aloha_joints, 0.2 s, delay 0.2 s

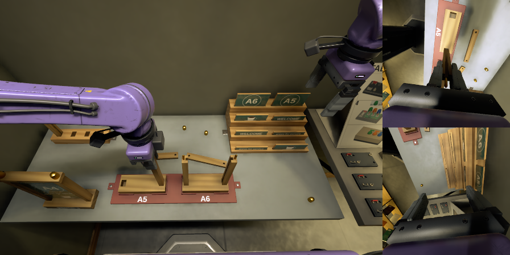R joints 156 58 33 103 86 106 -95, 468 -346 302, 0 0 -100, 100 0 0, 94. L joints 124 43 66 131 -44 -87 15, 344 102 196, -3 -3 -100, 100 0 -3, 22. Torso joints 730. Head -1 54. Camera 123 -1 656, 58 -1 -81, -2 -100 0
[2.165, 0.751, 1.145, 2.293, -0.769, -1.512, 0.263, 0.23, 2.724, 1.008, 0.571, 1.805, 1.495, 1.854, -1.657, 1.00, 0.730, -0.016, 0.951]

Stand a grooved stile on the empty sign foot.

[2.152, 0.695, 1.134, 2.306, -0.827, -1.492, 0.323, 0.48, 2.725, 1.009, 0.571, 1.805, 1.495, 1.855, -1.658, 1.00, 0.730, -0.016, 0.951]
